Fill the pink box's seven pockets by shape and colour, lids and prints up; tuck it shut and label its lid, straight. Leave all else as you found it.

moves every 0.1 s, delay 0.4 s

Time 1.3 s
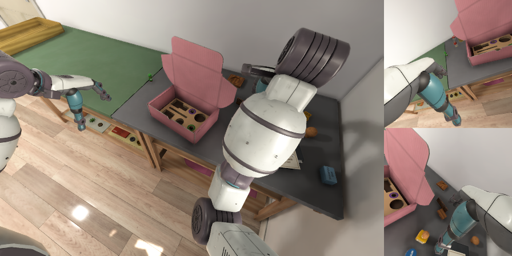C553 R555597347500600500525500597119t521486652i530630654m506630655e517633267 L418606348500600499473499404119t521514652i530370654m506370654e354613246

hold
R500497500 L500497500
R500491500e503493500 L500491500e495486499
R500482500501500500500e504484499 L500483501501500500500e492475498
R500474500e504477499 L500475501e491467498
R501470500e504474501 L500471500e492467500
R500468501e505471502 L500468500e493466501
R500471501501500500500e503472498 L500472501501500499500e496469499
R500476500e501475494 L501476500e497472497
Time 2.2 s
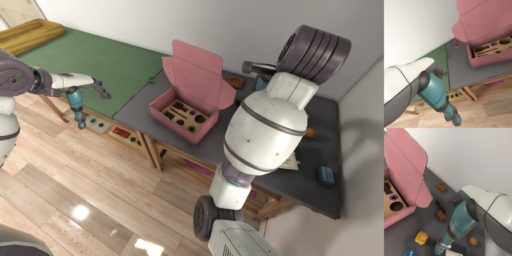C553 R556596348500600501525499597119t521486652i530630654m506630655e519634269 L418605349500600500474500404119t521514652i530370654m506370654e352612248

R500477499e501475493 L500478499e498474497
R500476500e502474493 L500476500e498473498
R500475500e502473493 L500476500e498472498
R500476500e502473492 L500476500e498472498
R500478500e502474490 L499477500e498473497
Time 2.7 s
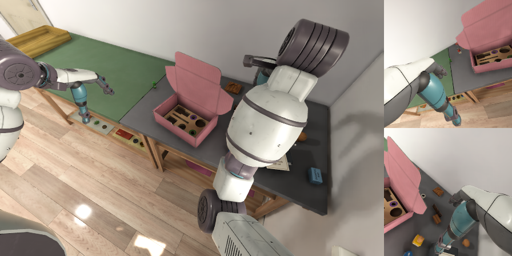C553 R557595354500600502525498597119t521486652i530630654m506630655e522634274 L420605355501600501473501404119t521514652i530370654m506370654e350610253

R500480499e503475488 L499479500e498473496
R500483499e503476486 L500482499e497473495
R500489500499500500500e502478483 L500488499499500501500e498475494
R500500500e502487484 L500498499e498481494
R500506500499500500500 L500504499e497489495
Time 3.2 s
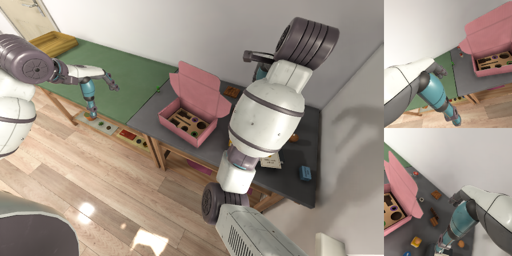C553 R559597363500600502525498597119t521486652i530630654m506630655e525635279 L422607364501600501473501404119t521514652i530370654m506370654e352610261

L500506499499500500500e498497498
R500499501500500500500
hold
hold
hold
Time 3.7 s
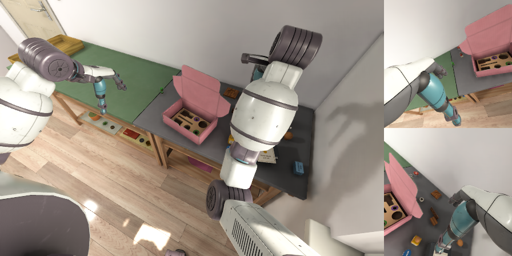C553 R562605371500600499525501597119t521486652i530630654m506630655e529636281 L424614372500600499473499404119t521514652i530370654m506370654e353609267

B500501499
B500504496
B499508492
B499513489
B498516486
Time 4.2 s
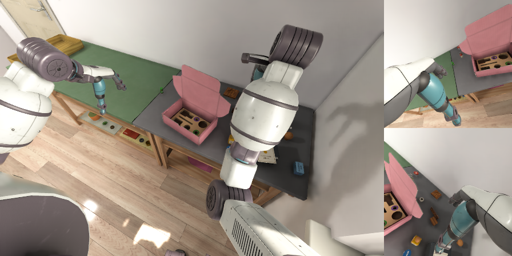C553 R562604371500600500525500597119t521486652i530630654m506630655e529636281 L424613372500600500473500404119t521514652i530370654m506370654e353609267

B498519482
B498522479
B498526476
B498529474
B498531471
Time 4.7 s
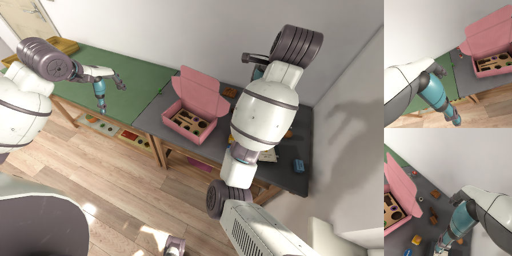C553 R562604371500600500525500597119t521486652i530630654m506630655e529636281 L424613372500600500473500404119t521514652i530370654m506370654e353608266

L498500501 B498534469
B498536467
B498538465
B497539464
B497541462
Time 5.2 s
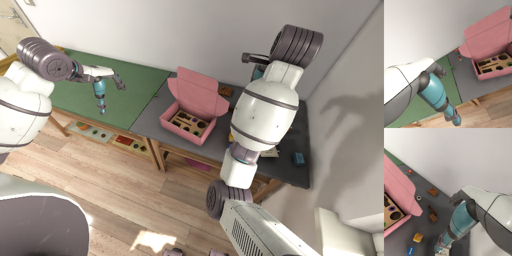C553 R562604371500600500525500597119t521486652i530630654m506630655e530636281 L424613372500600500473500404119t521514652i530370654m506370654e354608265

B497542462
B498542461
B497542461
B497543460
B497543461
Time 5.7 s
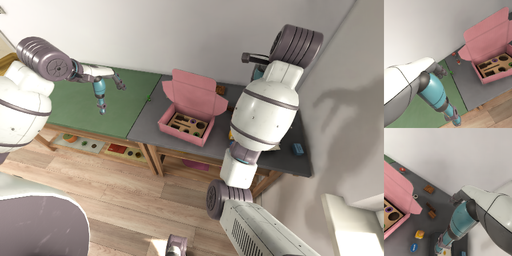C553 R562604371500600500525500597119t521486652i530630654m506630655e530636281 L424613372500600500473500404119t521514652i530370654m506370654e354608265

B498542461
B498540463
B498539464
B497537465
B497536467
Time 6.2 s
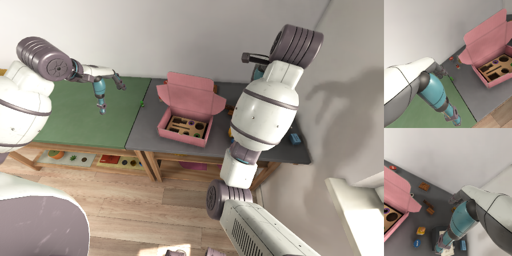C553 R562604371500600500525500597119t521486652i530630654m506630655e530636281 L424613372500600500473500404119t521514652i530370654m506370654e354608265

B498533469
B498531472
B498528474
B498526477
B498522479
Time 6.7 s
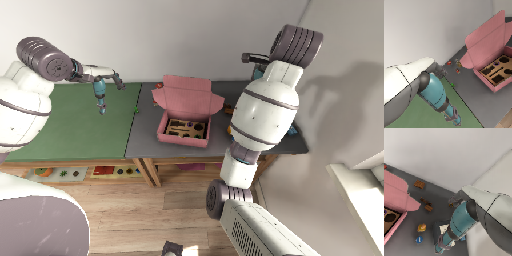C553 R562604371500600500525500597119t521486652i530630654m506630655e530636281 L424613372500600500473500404119t521514652i530370654m506370654e354608265

B498519482
B499515486
B499511490
R501500500 B499508493
hold
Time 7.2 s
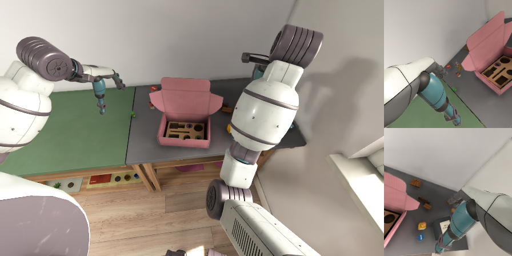C553 R562604371500600500525500597119t521486652i530630654m506630655e530636281 L424613372500600500473500404119t521514652i530370654m506370654e354608266

hold
hold
hold
hold
hold
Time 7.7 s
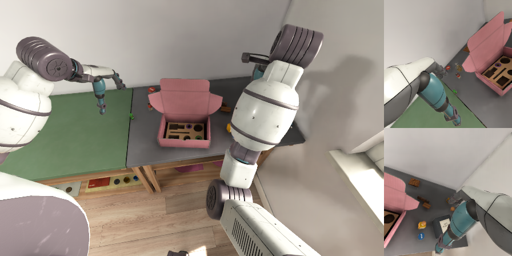C553 R562604371500600500525500597119t521486652i530630654m506630655e529636281 L424613372500600500473500404119t521514652i530370654m506370654e353608267

hold
Li499500500m500502500
Li497500500m500524498
Li494500500m500554482
Li493500499m502566454
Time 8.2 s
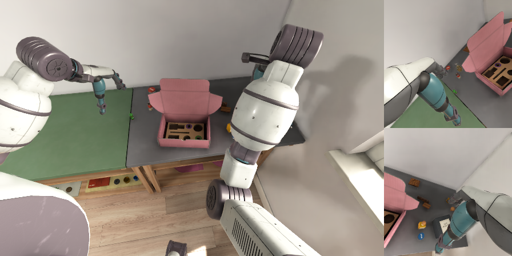C553 R562604371500600500525500597119t521486652i530630654m506630655e529636281 L424613372500600500473500404119t521514652i530370654m506370654e353608267

Lm503547449
Lm502520464
hold
Lm500502492
Lm500500494
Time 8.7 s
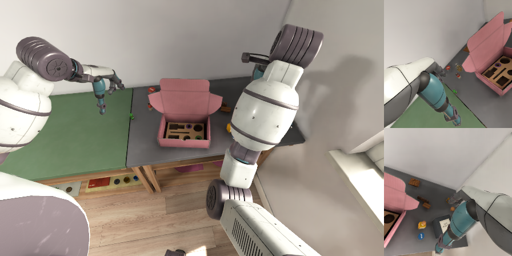C553 R562604371500600500525500597119t521486652i530630654m506630655e529636281 L424613372500600500473500404089t521514652i523373654m507436622e353608267

Ri499500500m500498500
Ri497500500m500476498
Ri494500500m501446482
Ri493500499m502434454
Rm502453449
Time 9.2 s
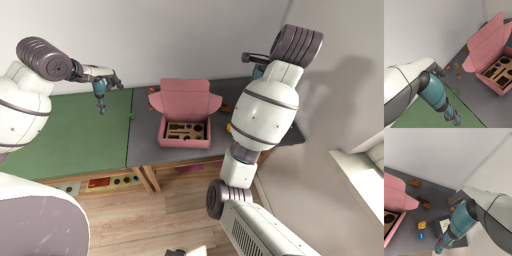C553 R562604371500600500525500597119t521486652i530630654m506630655e529636281 L424613372500600500473500404083t521514652i522374654m508446594e353608267

Rm502480464
hold
Rm500498492
Ri499499500m500500494 Li500501500
R503501501500499499500t500503501i499496501 L500500502t500497501i500504501
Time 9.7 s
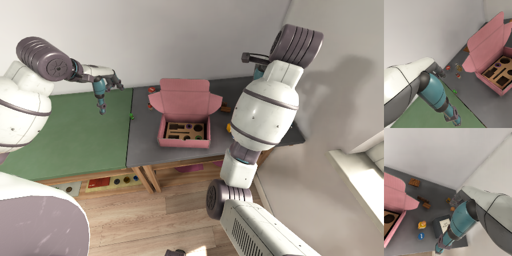C553 R562604371500600500525500597084t521486652i522626654m508557606e529636281 L424613372500600500473500404084t521514652i522374654m508446593e353608267

R507503503500497498500t500507501i500494500e516504499 L499501505t500493501i500506500
R516510506500495497500t500510501i500493499e536509496 L498509511500501500500t500490501i499506499
R526519510500493496500t500511500i500492499e555514491 L497521517t500489501i500507499
R536528513499491495500t500510500i500492499e571516485 L496534524500501500500t500490500i500508499
R542533514499490494500t500510500i500495500e583514479 L494542530t500490500i500509500
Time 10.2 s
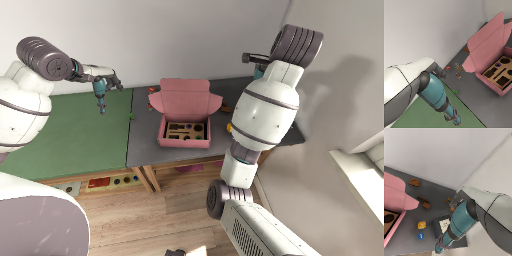C553 R562604371501600500524500597079t521488652i521620655m508554593e529636281 L424613373500600500473500404079t522512652i522381656m508446593e353608267

R545535515500490494500t500510500i500494500e589508474 L493547533501501500500t500489500i500510500
R546537515501489495500t500505500i500495500e590503470 L492550533t500489500i500510500
R546537514501489495500t500505500e589495468 L493550532501502501500t500489500i500511500
R546538512501489495500i500496500e573493470 L493550532t500490500i500511500
R546538512501489495500t500510500i501490500m500500497e549494475 L494549529501501500500t500490500i501511500
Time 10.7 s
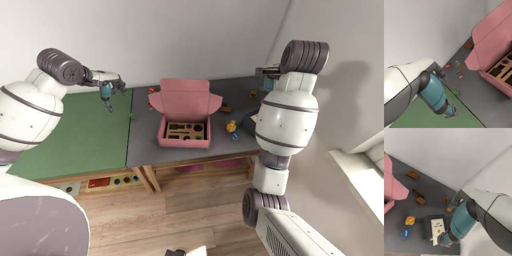C553 R578615377510599499511500599057t522505653i521609654m508555593e557641276 L422627383500600499472499404056t522495653i522393655m508446593e355611269

R545539513501488495500t499500500i500499500m500500501 L494549524501501500500t500491500i500505500
R544538513502489495500t500499500i500503500m500500501 L496542516t500490500i500505500
R545537513502489494500 L498531507t500498499i500506499
R545539512502490495500 L500519501t501488497i502518496m500500497
R545539512502490495500 Lt500499500i500501500m500500501
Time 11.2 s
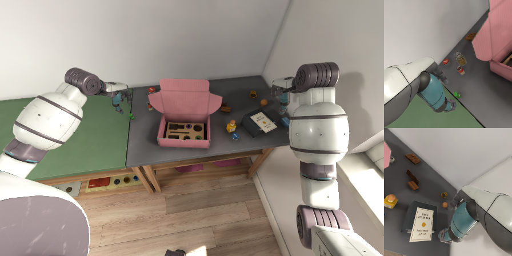C553 R601634383520598501492500600042t522514653i522599654m508555591e595640262 L419652399500600499470499405031t522479654i522410655m508446593e362618273

R539540511502490495500 Lt500497500i500500501m500500501
R532540510501491495500 L500501500t499503501i499491502
R520536507501493496500
R510529503
R503518501501498499500
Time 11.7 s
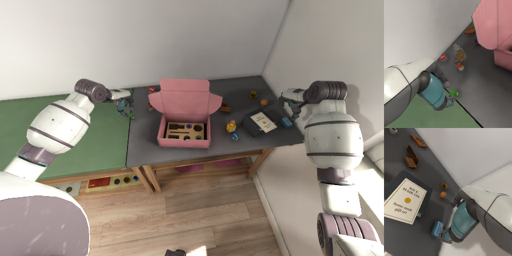C553 R624652390528596508475500597047t522512653i522604654m508555593e606637256 L418663402500600500469500405016t522469652i523419654m508446592e366622273

R500508500
hold
hold
hold
L502506500500501500500
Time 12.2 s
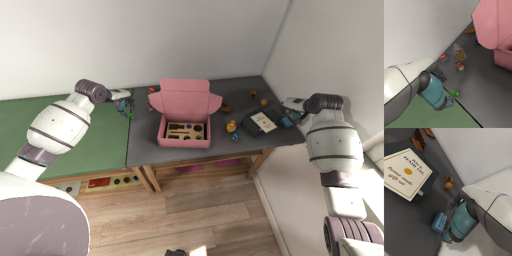C553 R631666392532594511467500594047t522512653i522604654m508555593e609636254 L418663402500600500469500405021t521471653i523413655m508446593e366622273

L503513500t500498500i500502500
L503517500t500495500i500505500
L501515501t500491500i501509500
R500500500 L500509501t500490500i500505500
Lt500497500i501505500
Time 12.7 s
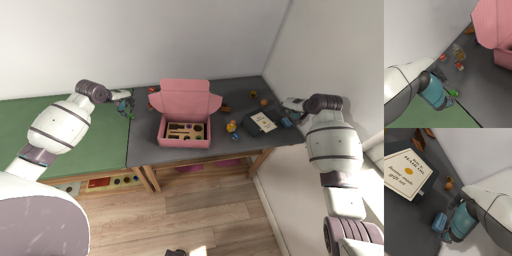C553 R631666392532594511467500594047t522512653i522604654m508555593e609636254 L418665402500600500468500405021t521471653i523413655m508446593e367622273

Lt500497500i500505500
Lt500501500i500502500
Lt500495499i500505499m500500498
Lt500499500i501503500m500500501
Lt500497500i501505500m500500501
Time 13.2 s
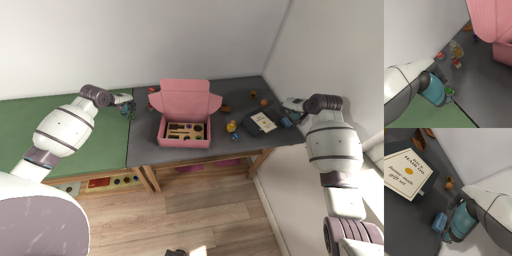C553 R631667392532594511467500594047t522512653i522604654m508555593e609636253 L419670402500600500468500405008t522462653i524422655m508446593e368624272

Lt500499500i500502499m500500501
Lt500495498i500505498m500500497
Lt501491497i501507497m500501496
Lm500500496
Li501507498m500500496
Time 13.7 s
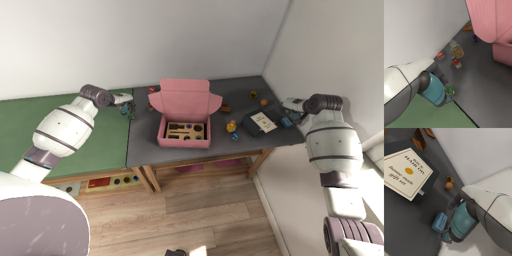C553 R631667392532594511467500594047t522512653i522604654m508555593e609636253 L419670402500600500468500405004t521460653i524426655m508446593e368624272

Lm500500496
Lm500500496
Li501508498m500500496
L501495500
L501487499m500500496
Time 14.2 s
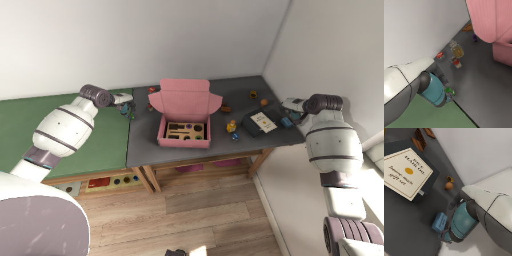C553 R631667392532594511467500594047t522512653i522604654m508555593e609636253 L419670402500600500468500405003t521459652i524426654m508446588e368624272

L503477497500501500500
L506472491499502499500m500499497
L512470483499504499500
L519471473498506499500
L526472466498508499500
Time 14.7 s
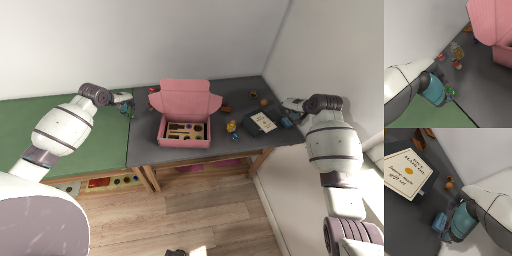C553 R631667392532594511467500594047t522512653i522604654m508555593e609636253 L419666402500600500468500405003t521459652i524427655m508446582e368624272

L531475463498509499500e492495490
L537478463498509499500
L542481467498508499500
L547486473498507499500
L552491480499506499500
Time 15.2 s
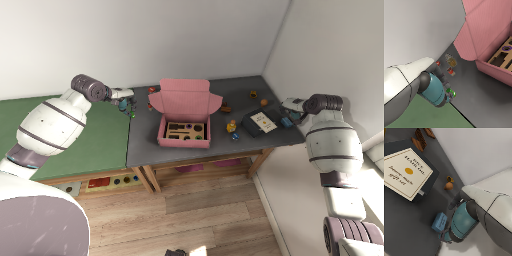C553 R631667392532594511467500594047t522512653i522604654m508555593e609636253 L428652390501600499460499409003t521459652i524427655m508445580e362619270

L555496485499505499500
L557499489500503500500
L557502491500502500500e533523520
L557505491e537525518
L557507491501501500500e539525516
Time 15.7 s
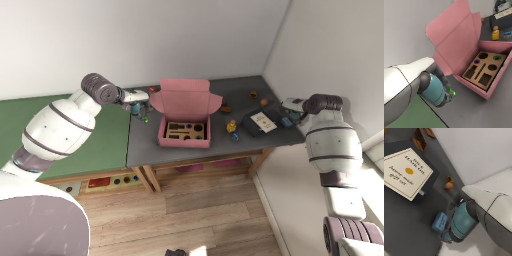C553 R631667392532594511467500594047t522512653i522604654m508555593e609636254 L450645376502600497449498414003t521459652i524427655m508445580e364620271

L556508491
L556510491
L555512491501500500500
L554513491
L551516492501500500500
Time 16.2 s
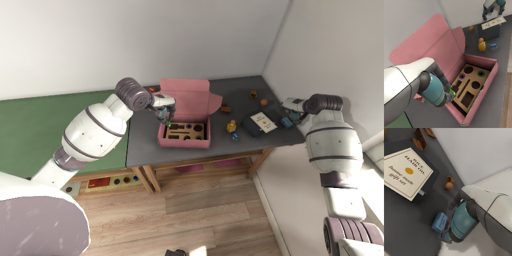C553 R631666392532594511467500594047t522512653i522604654m508555593e609636253 L478646370501600498446499416003t521459652i524427655m508445580e380631280

L542519493501500500500
L530523495
L517523497501501500500t502493499m500499499
L508522499
L502517499
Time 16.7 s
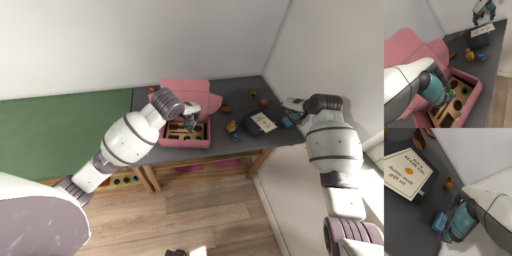C553 R631666392532594511467500594047t522512653i522604654m508555593e609636253 L505653366500600499446499416003t521459652i524427655m508445580e401641285

hold
hold
hold
hold
L499500501
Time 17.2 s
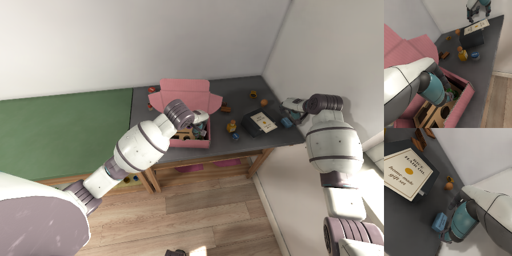C553 R631666392532594511467500594047t522512653i522604654m508555593e609636253 L512663365500600500446500416004t522459653i524427655m508444579e407645283

hold
hold
hold
L500502501
L500505501
L500507500
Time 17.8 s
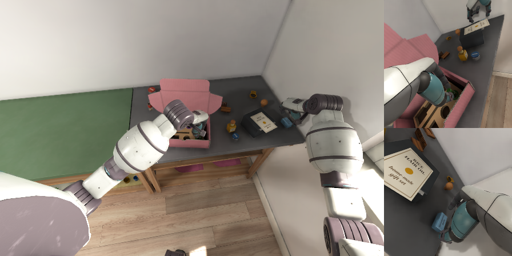C553 R631666392532594511467500594047t522512653i522604654m508555593e609636253 L511663365500600500446500416004t522459653i524427655m508444579e407645282

L500506500
L500504500
hold
hold
hold
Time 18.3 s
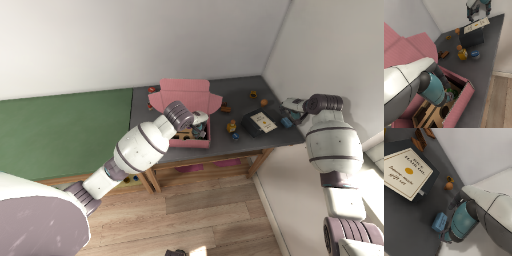C553 R631666392532594511467500594047t522512653i522604654m508555593e609636253 L511664365500600500445500416004t522459653i524427655m508444579e406645282

L500501500
L500503500
L500504500
L500504500t501494498i501505498
Lt500498500i500502500
Lt500501500i500499500
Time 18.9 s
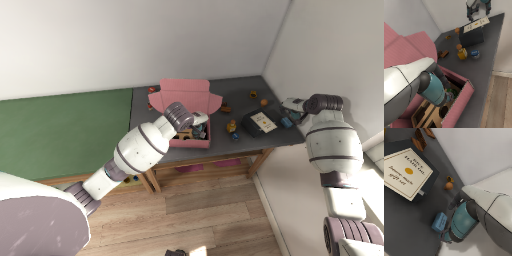C553 R631666392532594511467500594047t522512653i522604654m508555593e609636253 L511665365500600500446500416004t522459653i524427655m508444579e406645281

hold
Lt500501500i500499500
Li500499500
L500501500t500503500i499496500
Lt500504500
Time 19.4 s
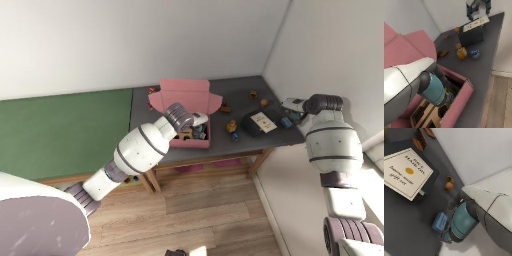C553 R631667392532594511467500594047t522512653i522604654m508555593e609636253 L511667365500600500446500416006t522461653i524426655m508444579e406645281

hold
Lt500501500i500497500m500502504
Lm500501505
Lm500500507
Lm500500504
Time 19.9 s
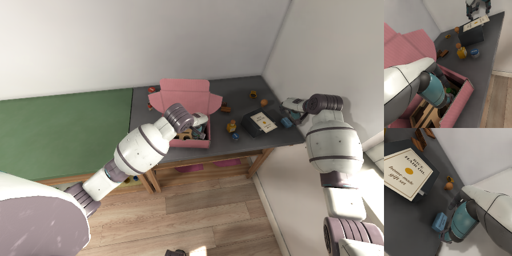C553 R631666392532594511467500594047t522512653i522604654m508555593e609636253 L511667365500600500446500416011t522464653i523422655m509444579e406645281

Lm500503506
Lm500502505
Lm500500506
L500495500m500499502
L499486500500499500500m500499502
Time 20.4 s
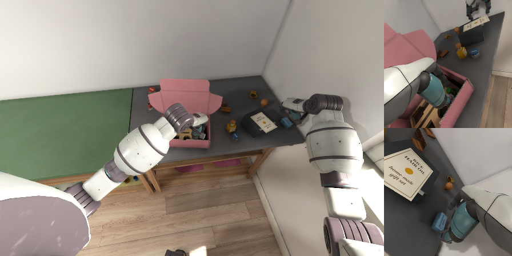C553 R631666392532594511467500594047t522512653i522604654m508555593e609636253 L511667365500600500446500416012t522465653i524420655m509445586e406645281

L495477500500498500500
L489472500500497500500
L478469501499496500500t500504500i499496500
L465468502498494500500t500507500i499492500
L455470502498493499500t499510500i498490500
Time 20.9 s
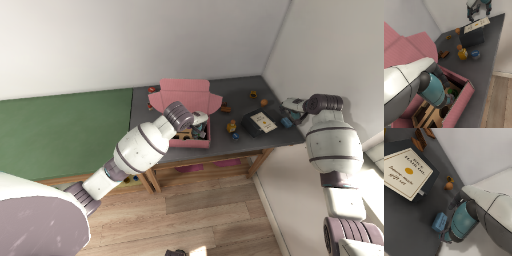C553 R631666392532594511467500594047t522512653i522604654m508555593e609636253 L511663365501600500446500416012t522465653i524420655m509446592e406645281

L450473501498493499500t500511500i499489500
L448475502498492500500
L448476502498492500500t500505500
L448476502498492500500
L447477502499491500500
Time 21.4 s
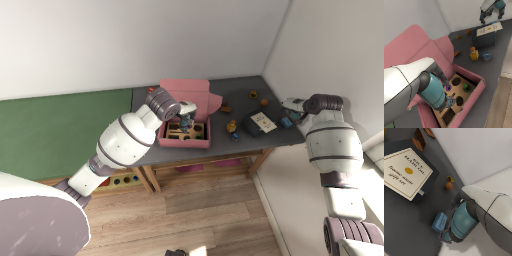C553 R631666392532594511467500594047t522512653i522604654m508555593e609636253 L496649366502600498454499411024t521473653i522411655m509446593e399641283

L447477504500490501500
L448479506502489501500
L451483511504489501500
L455490515506490501500
L461498522508490501500
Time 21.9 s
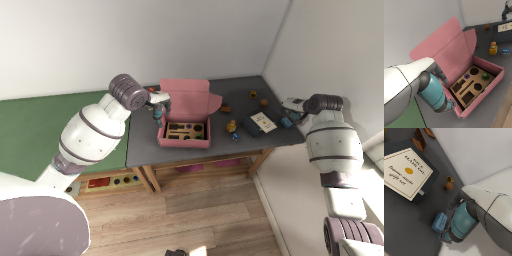C553 R631666392532594511467500594047t522512653i522604654m508555593e609636253 L469636367503600497467498405034t521479653i522405655m509446593e383634278

L466506528510490501500
L473513528510491501500
L481519522509493501500
L489520514506495500500
L495522506504497500500
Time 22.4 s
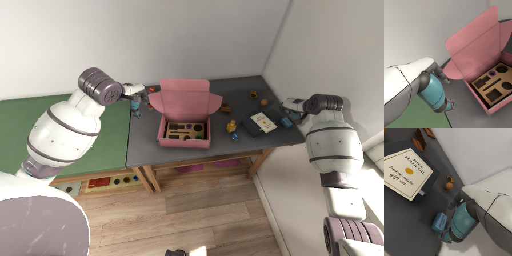C553 R631666392532594511467500594047t522512653i522604654m508555593e609636253 L447631375502600506485506401034t521479653i522405655m509446593e372629271

L499516502
L501510500
hold
hold
L500500500
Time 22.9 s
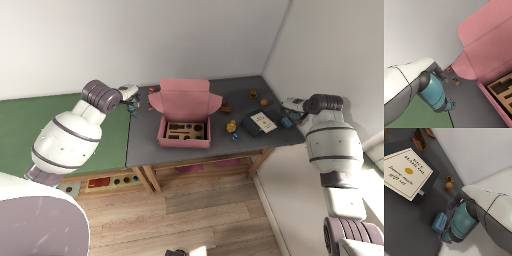C553 R631666392532594511467500594047t522512653i522604654m508555593e609636253 L440640384502599517495517402034t521479653i522405655m509446593e374632263

R500501500
R501507498500501500500
R502513497t500502500i500498500
R501518497500501499500t500506500i500494500
R501515499t500509500i500491500
R500510499t500505500i500495500
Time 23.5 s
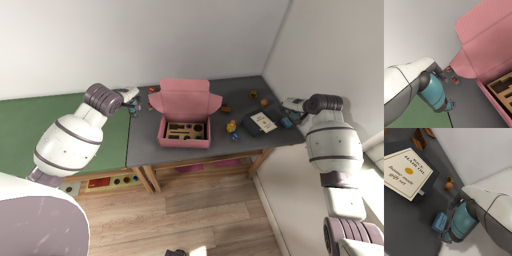C553 R631667392532594511467500594047t522512653i522604654m508555593e609636253 L440641384501598517495518402034t521479653i522405655m509446593e374633262

Rt500504500i500495500
Rt500503500i500496500
Rt500503500i500495500
Rt500504500i500496500
Rt500504500i499500500
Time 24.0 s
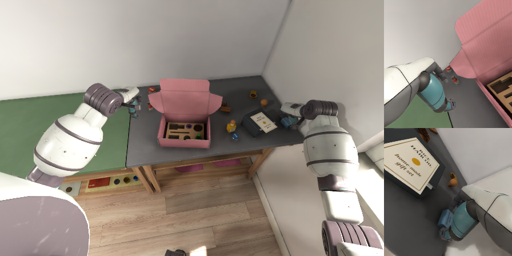C553 R632673390533594511468500595036t522519653i522596654m508555593e608638251 L440641384501598517495517402034t521479653i522405655m509446593e374633261

Rt500502500i500498500
Rt501505499i501494499m500500497
Rt500508499i501490499m500499496
Rm500500496
Rt500509499i501490499m500500496
Rm500500496
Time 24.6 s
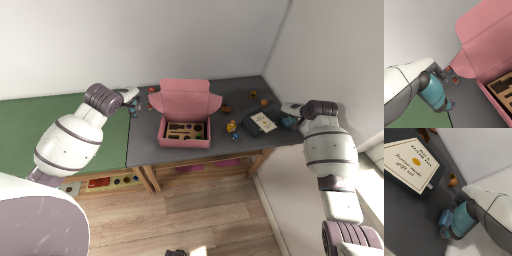C553 R632673390533594511468500595031t521522653i522593655m508555593e608638251 L440641384501598517495517402034t521479653i522405655m509446593e374633262

Rt501510499m500500496
Rm500500496
hold
R499495500m500500496
R499486500500499500500e500499502
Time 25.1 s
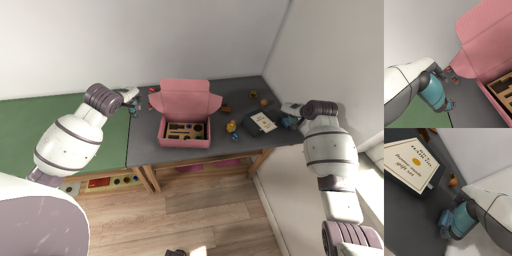C553 R632673390533594511468500595030t521522653i522591655m509554586e608638251 L440641384501598517495517402034t521479653i522405655m509446593e374633262

R495476499500497500500
R487469497501494500500m500501498
R476466495501490499500
R464465493501487498500
R456466492501486497500
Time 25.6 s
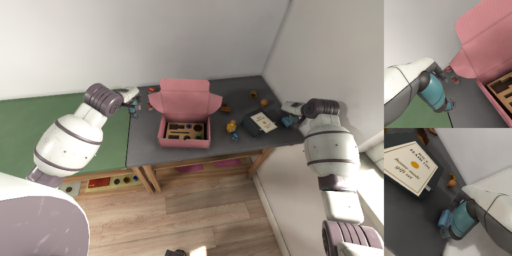C553 R631670390533594511467500594029t521523653i522591655m509554580e608638251 L440641384501598517495517402034t521479653i522405655m509446593e374633261

R451469491501486498500
R449472491501487498500
R448475490501487498500e494502502
R447478490501486498500e492502504
R446480490500486499500e492502506
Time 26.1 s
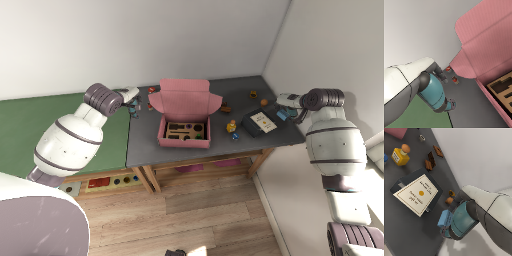C553 R616653388533592520450499586030t522523653i522591655m509555579e611637250 L440641384501598517495517402034t521479653i522405655m509446593e374633262

R445483490499486499500
R444486490499486499500
R443488490500486500500
R443492489499487500500
R443497489499487500500e483505509
